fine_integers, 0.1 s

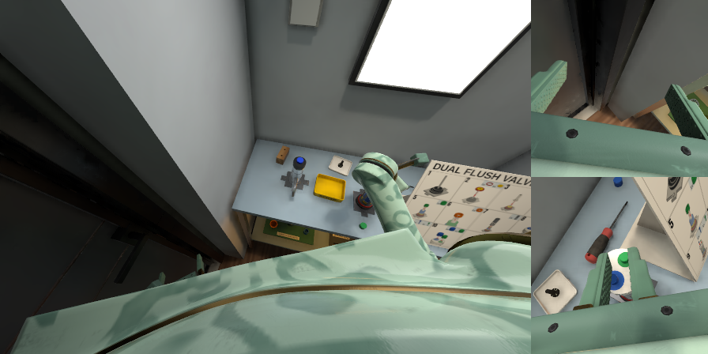R 298 -469 197, 15 -76 -63, -98 -19 -1, 20. L 211 242 24, 76 20 -61, 25 -97 -1, 110. Base. Camera 92 -15 671, 53 -11 -84, -21 -98 0
29802,-46861,19719,18754,-15532,8962,1974,21069,24161,2359,-26994,-3446,-13202,11000,0,0,0

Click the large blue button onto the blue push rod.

31758,-47542,22463,19250,-14406,9824,1974,21076,24152,2357,-26995,-3446,-13201,11000,-1,1,-3
